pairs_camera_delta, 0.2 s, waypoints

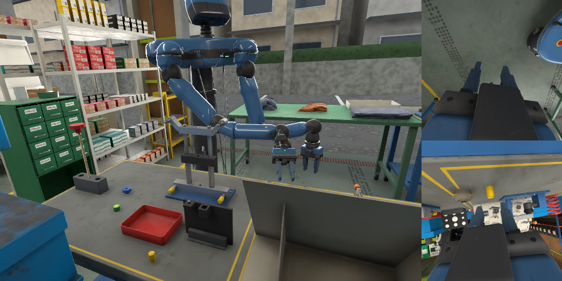R 298 143 894, -9 80 -59, 99 0 -15, 38. L 515 147 1172, 7 95 29, -70 -16 70, 44. Base. Camera 1231, -4 -95 -31

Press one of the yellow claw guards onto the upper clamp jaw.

R: position x=+0 y=+12 z=-2 | L: position x=+0 y=+0 z=+0 | base forward=+0 left=+0 turn_left=+0.0
